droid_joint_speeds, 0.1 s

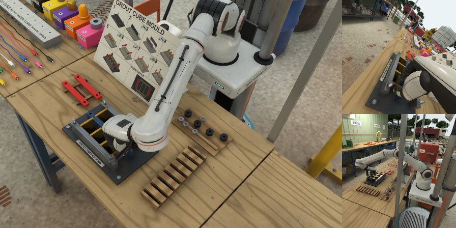R joints -19 52 62 -69 105 90, 724 76 66, -2 -6 -100, -9 -99 7, 0, tips 21 53 176, 23 79 178, 9 64 89, -14 60 80, -31 59 72. Torso joints 493. Base. Camera 1090 584 1011, -50 -40 -77, -69 72 7

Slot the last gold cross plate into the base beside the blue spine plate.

[0.00, -0.08, 0.00, -0.04, 0.09, -0.10, 1.00, 0.000, 0.000, 0.000, -0.009, 0.017, 0.003, 0.000, 0.000, 0.000, 0.000, 0.000, 0.000, 0.000, 0.000, 0.000, 0.000, 0.000, 0.000, 0.00]
